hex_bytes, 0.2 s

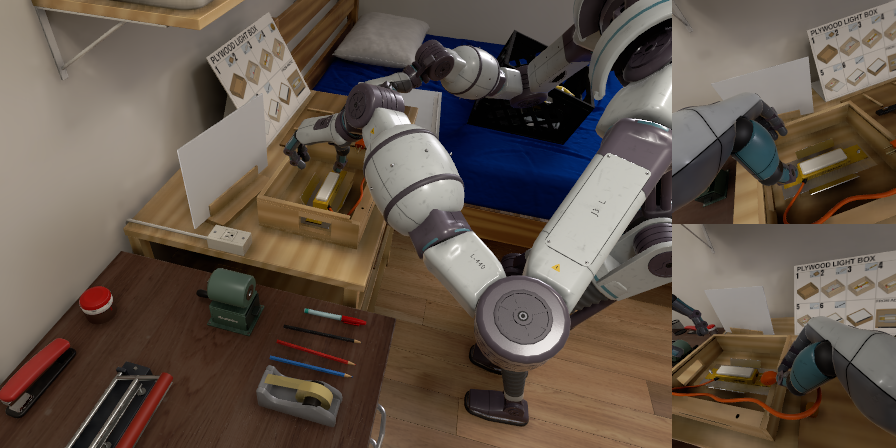R 112 630 1118, -28 76 -59, -93 -7 35, 0, tips 22 50 152, 25 65 153, 9 56 79. L -10 595 882, 3 95 30, 96 5 -28, 59, tips 21 -19 153, 29 -97 154, 6 -99 155. Base. Camera 764, 3 66 75, 100 -4 0

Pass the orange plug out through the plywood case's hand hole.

7FB804801800800800FFF80080080080080080080080080060B82A7268238838028398008008008008008007FD80E800800800800
